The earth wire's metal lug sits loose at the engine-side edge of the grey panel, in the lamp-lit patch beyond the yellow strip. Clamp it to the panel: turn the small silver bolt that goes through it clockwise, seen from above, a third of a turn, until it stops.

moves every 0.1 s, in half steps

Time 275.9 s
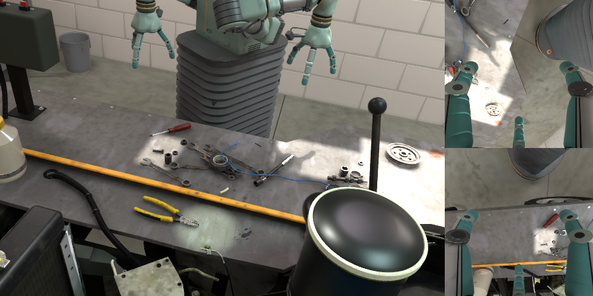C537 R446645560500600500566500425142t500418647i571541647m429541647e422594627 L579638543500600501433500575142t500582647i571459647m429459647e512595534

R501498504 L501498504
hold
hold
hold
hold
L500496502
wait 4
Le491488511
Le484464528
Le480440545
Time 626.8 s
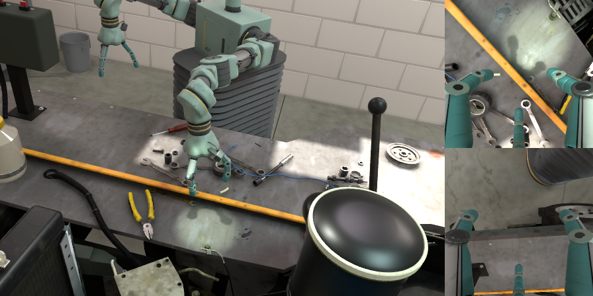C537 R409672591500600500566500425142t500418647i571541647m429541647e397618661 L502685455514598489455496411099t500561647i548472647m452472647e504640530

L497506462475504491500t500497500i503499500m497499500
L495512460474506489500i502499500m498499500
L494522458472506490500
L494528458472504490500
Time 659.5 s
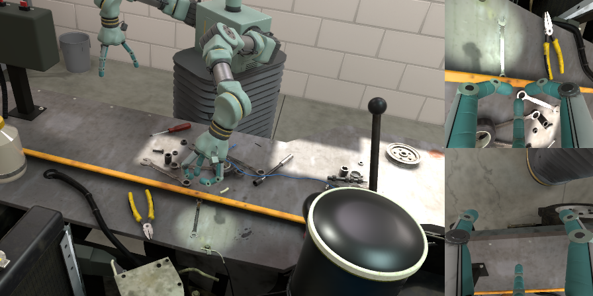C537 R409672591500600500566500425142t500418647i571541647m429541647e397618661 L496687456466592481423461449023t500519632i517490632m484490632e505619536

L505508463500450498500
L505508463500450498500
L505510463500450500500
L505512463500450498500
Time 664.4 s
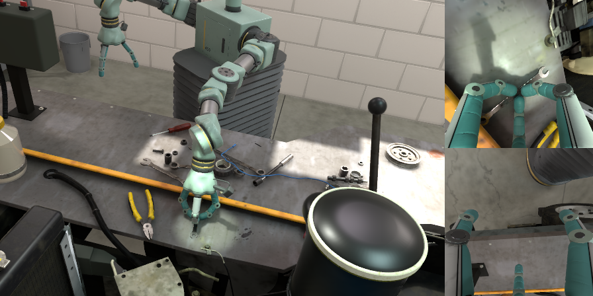C537 R409672591500600500566500425142t500418647i571541647m429541647e397618661 L498706437496594467491467406009t500512633i512495633m488494633e511648526

Lt500495500
Lt500495500m500499499
Lt500495500m500499500
Lt500500499i498500499m502500499
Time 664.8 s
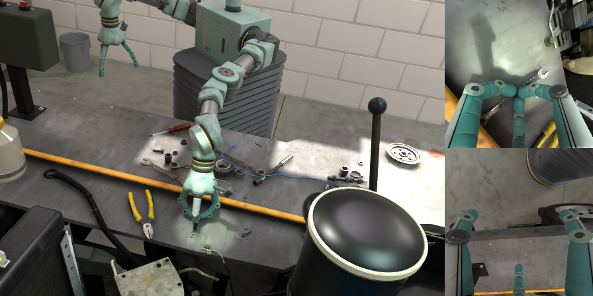C537 R409672591500600500566500425142t500418647i571541647m429541647e397618661 L498706436496594467491467406006t500506632i512494632m488493632e511648526

Lt500499498i495502497m504502497
Lt500498497i493504495m507504495
Li492504496
Lm508503496
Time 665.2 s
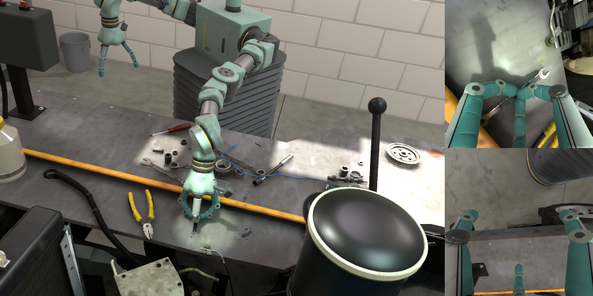C537 R409672591500600500566500425142t500418647i571541647m429541647e397618661 L498707437496594467491467406004t500505630i512495632m488495632e511648526

hold
hold
hold
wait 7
L503494506
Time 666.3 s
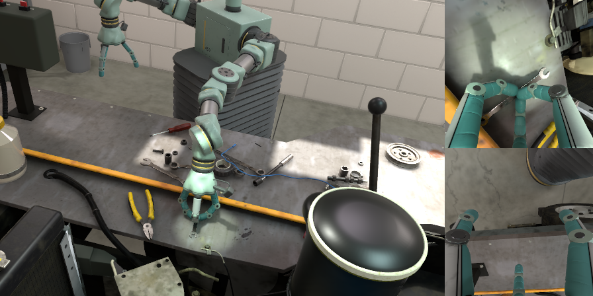C537 R409672591500600500566500425142t500418647i571541647m429541647e397618661 L498707436496594467491467406004t500505630i511496632m488496632e511648526

L503490504
L502486502498500500500
L502482498496500501500
L499482494492500501500
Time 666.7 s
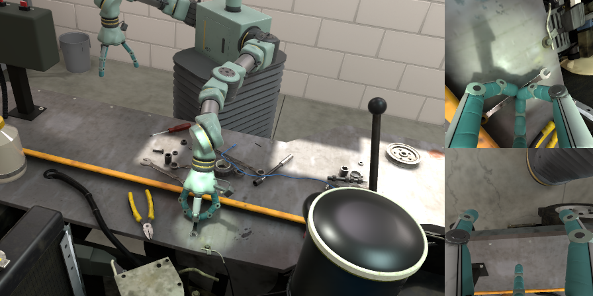C537 R409672591500600500566500425142t500418647i571541647m429541647e397618661 L498705436496594466491466406004t500505630i512496632m488496632e511648526

L501482490490500501500
L500484486488500502500
L500486486488500502500
L501490490
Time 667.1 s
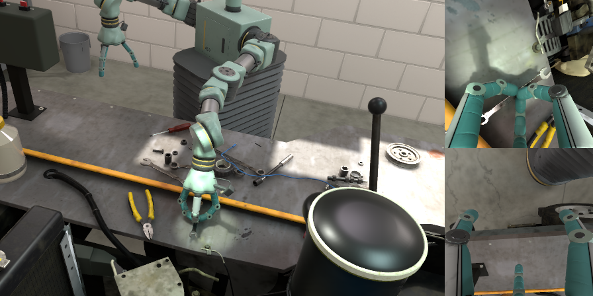C537 R409672591500600500566500425142t500418647i571541647m429541647e397618661 L498704433496592461491461408004t500505630i512496632m488496632e511647526

L499492496494500501500
hold
hold
hold
L503488506500504500500
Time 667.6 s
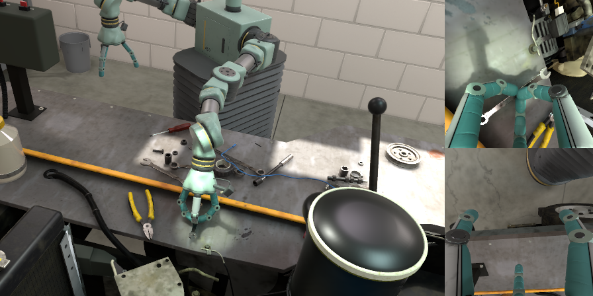C537 R409672591500600500566500425142t500418647i571541647m429541647e397618661 L498703431495591459491459409004t500505630i512496632m488496632e512647526

L503478506500508500500
L503468506498514500500
L501464508498520500500
L499462508498528500500
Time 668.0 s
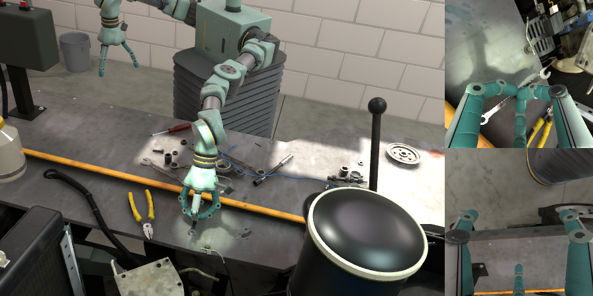C537 R409672591500600500566500425142t500418647i571541647m429541647e397618661 L498700431493591459485458410004t500505630i512496632m488496632e512645526

L499460508500536500500
L502466514502542498500
L505474522502548498500
L504482532504550497500
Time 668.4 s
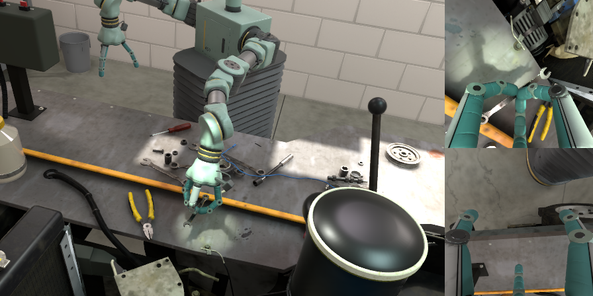C537 R409672591500600500566500425142t500418647i571541647m429541647e397618661 L498694432485591462465459416004t500505630i512496632m488496632e513640525

L501488540504550497500
L502492544504550497500
L502496548504550497500
L502496548504550497500
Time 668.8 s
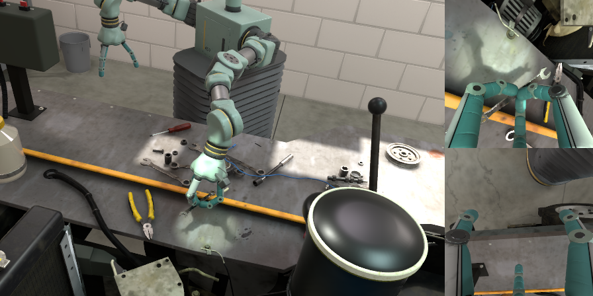C537 R409672591500600500566500425142t500418647i571541647m429541647e397618661 L498694438477592469445461426004t500505630i512496632m488496632e511636527

L502496546504550497500
L502496546501550496500e502478502
L500496544501550496500
L498496547501550496500
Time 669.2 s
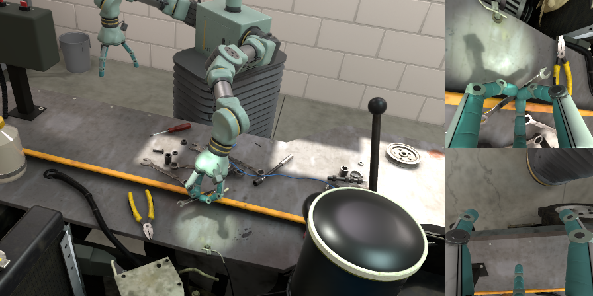C537 R409672591500600500566500425142t500418647i571541647m429541647e397619661 L498694446470593479424463447004t500505630i512496632m488496632e510631529

L498494547501550496500
L498494547501550496500
L498496547501550496500
L498496547501550496500
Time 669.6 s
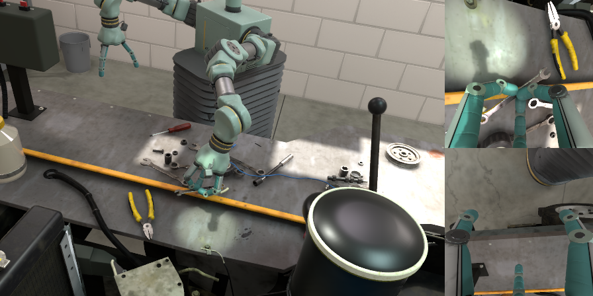C537 R409672591500600500566500425142t500418647i571541647m429541647e397619661 L497694453468594489411466470004t500505630i512496632m488496632e510627530

L498496547502550498500
L498496547500550500500
L496496545500550500500
L496496547500550500500
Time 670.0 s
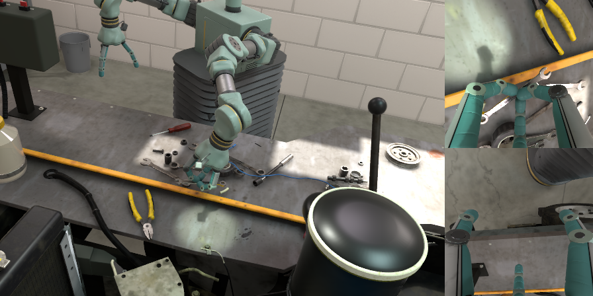C537 R409672591500600500566500425142t500418647i571541647m429541647e397619661 L497694461467594498406467497004t500505630i512496632m488496632e510624531

L496496547500550500500
L498496547500550500500
L498496547500550500500
L496496547500550500500
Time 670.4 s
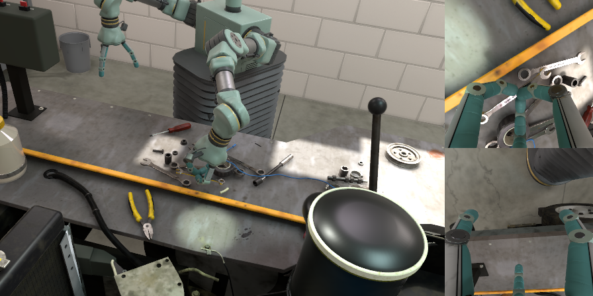C537 R409672591500600500566500425142t500418647i571541647m429541647e397619661 L496694468468594508409467524004t500505630i512496632m488496632e510621532

L496494545500550500500
L494496547500550500500
L496496547500550498500
L494496547500550498500
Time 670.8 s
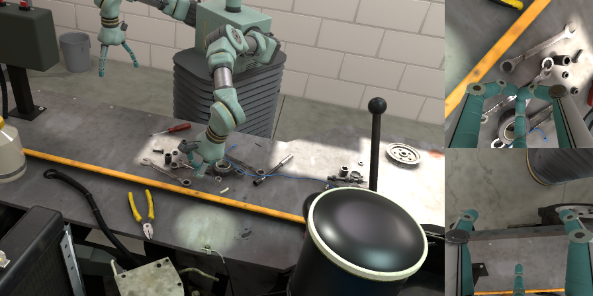C537 R409672591500600500566500425142t500418647i571541647m429541647e397619661 L496694475471594516419467549004t500505630i512496632m488496632e509618534

L494496545500546500500
L490502544500534500500
L483508541
L483514537
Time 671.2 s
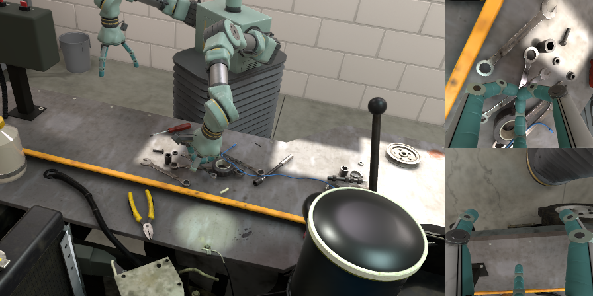C537 R409672591500600500566500425142t500418647i571541647m429541647e397619661 L494694482476594522431467565004t500505630i512496632m488496632e507615537

L484514530
L491512521
hold
L499502506
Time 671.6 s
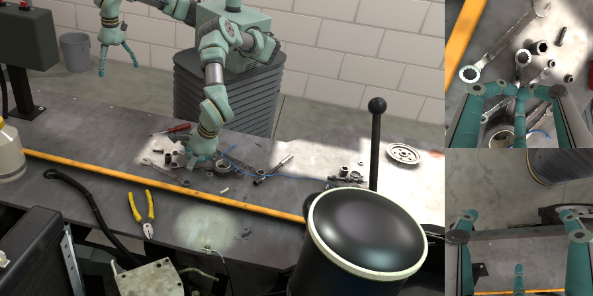C537 R409672591500600500566500425142t500418647i571541647m429541647e397619661 L492697486476594522432467565004t500505630i512496632m488496632e504614539

hold
hold
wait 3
L500498500
hold
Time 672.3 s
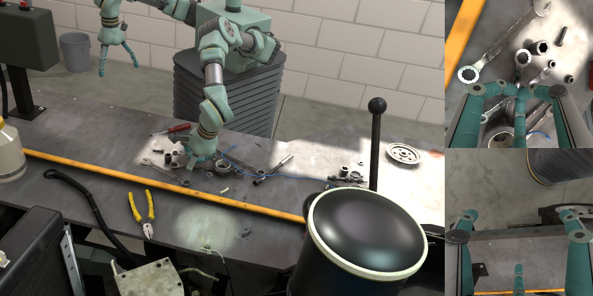C537 R409672591500600500566500425142t500418647i571541647m429541647e397619661 L492697486476594522432467565004t500505630i512496632m488496632e504614539

hold
hold
hold
L500502500
L500506500
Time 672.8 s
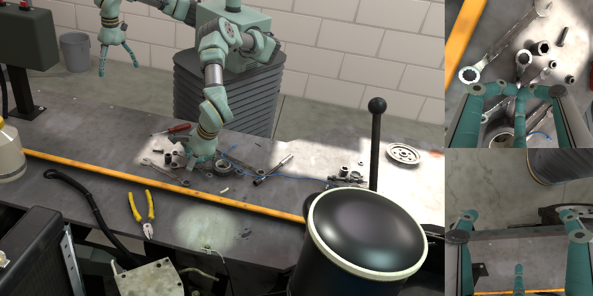C537 R409672591500600500566500425142t500418647i571541647m429541647e397619661 L492697486476594522432467565004t500505630i512496632m488496632e504615539

L500510500
L500508500
L500506500
L500504502
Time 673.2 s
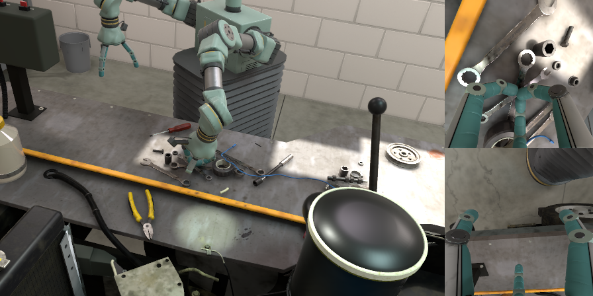C537 R409672591500600500566500425142t500418647i571541647m429541647e397619661 L491700485476594522432467565004t500505630i512496632m488496632e504616538

L500504502
hold
hold
hold
